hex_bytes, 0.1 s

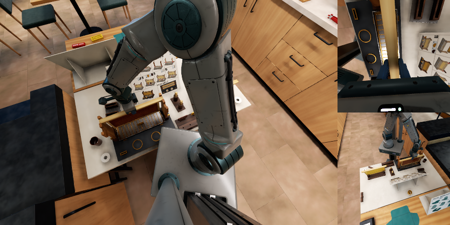R -187 592 281, 1 100 0, -41 0 91, 24. Base. Head 8 66. Camera 1599, 0 91 41, 100 0 0

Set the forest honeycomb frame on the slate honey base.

800800800800800800DDC800800800800800
